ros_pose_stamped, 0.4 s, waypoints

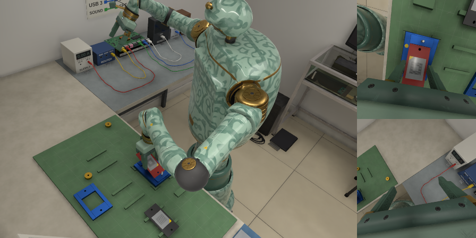R 448 -345 298, 49 9 -87, 18 -98 -1, 110. L 359 172 57, -5 10 -99, 85 53 1, 55. Base. Camera 537 840 935, -27 -69 -68, -96 24 13
right_pose: {position: {x: 0.4478, y: -0.3451, z: 0.2980}, orientation: {x: -0.962, y: -0.086, z: -0.257, w: 0.026}}
right_gripper: {position: 0.1100}
left_pose: {position: {x: 0.3593, y: 0.1717, z: 0.0575}, orientation: {x: -0.483, y: -0.874, z: -0.032, w: 0.046}}
left_gripper: {position: 0.0547}
base: {forward: 0.0000, left: 0.0000, turn_left: 0.000}

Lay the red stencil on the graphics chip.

right_pose: {position: {x: 0.4478, y: -0.3454, z: 0.2978}, orientation: {x: -0.962, y: -0.086, z: -0.257, w: 0.026}}
left_pose: {position: {x: 0.3597, y: 0.1709, z: 0.0675}, orientation: {x: -0.481, y: -0.868, z: -0.067, w: 0.106}}
left_gripper: {position: 0.0447}
